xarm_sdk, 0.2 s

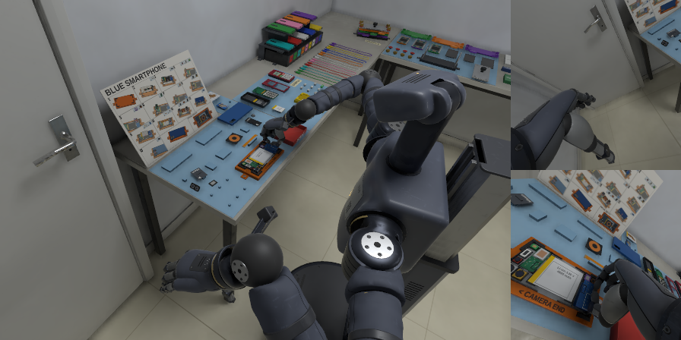R 456 -284 30, 1 4 -100, 97 -23 0, 0, tips 18 34 106, 19 55 108, 7 44 65, -10 41 58, -22 41 53. L 364 405 219, 0 0 -100, -100 0 0, 96, tips 15 12 123, 21 -106 124, 4 -106 125, -13 -107 122, -28 -104 102. Base. Camera 203 635 800, 23 -68 -69, -93 -37 7
right.set_servo_cartesian([456.4, -283.9, 30.2, 179.8, -2.2, 76.6])
right.set_gripper_position(2)
right.move_thumb(17.6, 34.3, 106.4)
right.move_index(19.2, 54.8, 108.2)
right.move_middle(6.6, 44.4, 65.1)
right.move_ring(-10.3, 41.2, 58.5)
right.move_little(-21.7, 40.9, 52.9)
left.set_servo_cartesian([364.5, 405.1, 218.9, 180.0, 0.0, -89.9])
left.set_gripper_position(850)
left.move_thumb(15.1, 12.0, 123.1)
left.move_index(21.1, -105.7, 124.2)
left.move_middle(4.0, -106.2, 125.3)
left.move_ring(-12.5, -106.9, 121.5)
left.move_little(-28.1, -104.4, 102.2)
base.move(0.0, 0.0, 0.0)

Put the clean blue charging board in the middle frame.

right.set_servo_cartesian([455.5, -283.1, 28.1, 178.9, -2.7, 74.6])
right.set_gripper_position(0)
right.move_thumb(18.5, 38.9, 104.7)
right.move_index(19.8, 50.8, 106.1)
right.move_ring(-10.5, 41.4, 58.3)
right.move_little(-21.2, 40.9, 52.7)
left.set_servo_cartesian([364.8, 405.4, 218.8, 180.0, 0.0, -89.9])
